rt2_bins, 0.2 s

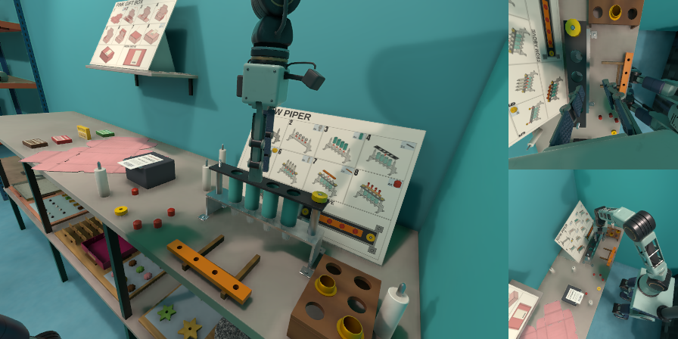R 453 -245 999, 1 -1 -100, -96 -28 -1, 45. Base. Camera 89 -453 1165, 79 48 -39, 54 -83 8

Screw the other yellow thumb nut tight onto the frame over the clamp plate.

0 116 162 117 129 127 120 173 128 128 128
